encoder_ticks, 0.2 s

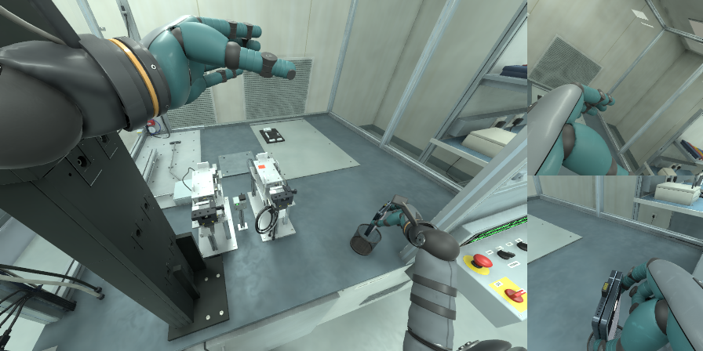R joints -6 16 50 117 19 -67 42, 374 -504 213, 59 5 -80, 31 -94 17, 41, tips 14 8 124, 15 83 125, 6 45 63, -10 43 56, -22 42 51. L joints 151 36 -114 122 20 -24 -163, 385 -103 665, 5 -99 -9, -98 -3 -21, 96, tips 15 12 123, 21 -106 124, 4 -106 125, -13 -107 122, -28 -104 102. Torso joints 751. Camera 136 -26 683, 74 -22 -63, -28 -96 0
1980,2231,2615,3383,2268,1285,2521,41,14,8,124,15,83,125,6,45,63,-10,43,56,-22,42,51,3769,2453,749,3433,2276,1780,193,96,15,12,123,21,-106,124,4,-106,125,-13,-107,122,-28,-104,102,751

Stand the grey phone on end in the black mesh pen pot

1971,2216,2613,3388,2264,1298,2518,26,16,36,120,17,57,121,6,45,63,-11,42,56,-22,41,51,3770,2453,749,3433,2276,1779,193,96,15,12,123,21,-106,124,4,-106,125,-13,-107,122,-28,-104,102,751
